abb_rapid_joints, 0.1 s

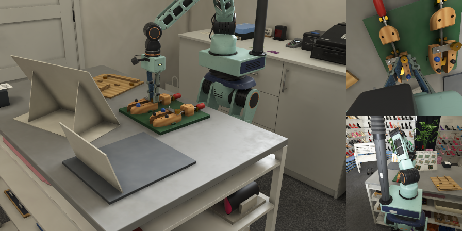R joints -38 46 -45 102 41 50 156, 529 47 72, 0 0 -100, 3 100 0, 22. Torso joints 429. Base. Camera 1462 1218 638, -61 -68 -40, -75 66 1
MoveAbsJ [-38.1,46.0,-44.7,101.6,41.1,50.3,156.2], vmax, fine, tool0;
g_MoveTo 22.3;
Set_torso [429.3];
Set_base [0.0,0.0,0.0];

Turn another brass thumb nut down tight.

MoveAbsJ [-41.3,48.2,-49.3,101.9,45.7,52.3,167.9], vmax, fine, tool0;
g_MoveTo 13.5;
Set_base [0.0,-0.1,0.0];
